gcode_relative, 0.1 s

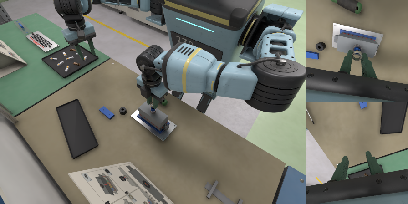R 453 -333 1072, 0 0 -100, 99 -16 0, 44. L 427 22 988, 0 1 -100, 2 100 1, 23. Base. Camera 731 288 1504, -47 -41 -78, -65 76 -1

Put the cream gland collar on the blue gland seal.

T2 G91 G1 X0.2 Y0.5 Z-2.9 A0.0 B0.0 C0.0 S0.5
